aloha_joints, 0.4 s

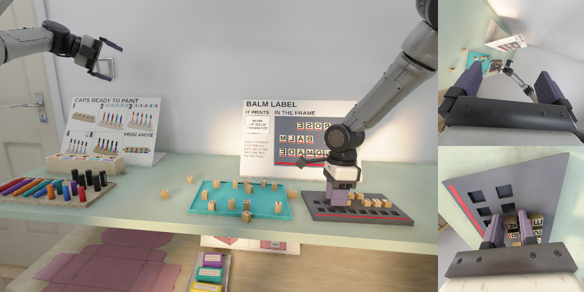R joints 26 54 -94 83 42 -36 -51, 259 -387 830, 0 0 -100, 95 30 0, 29. L joints -42 11 40 136 92 -74 22, 224 327 1194, 62 -66 -42, 27 -32 91, 94. Torso joints 724. Base. Camera -434 -331 1151, 89 38 -27, 39 -92 0
[-0.729, 0.191, 0.700, 2.375, 1.610, -1.296, 0.391, 1.00, 0.454, 0.942, -1.635, 1.453, 0.728, -0.628, -0.886, 0.31, 0.724, 0.000, 0.000, 0.000]

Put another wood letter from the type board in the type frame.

[-0.729, 0.193, 0.703, 2.380, 1.611, -1.296, 0.397, 1.00, 0.488, 0.995, -1.654, 1.553, 0.712, -0.668, -0.849, 0.34, 0.722, 0.000, 0.000, 0.000]
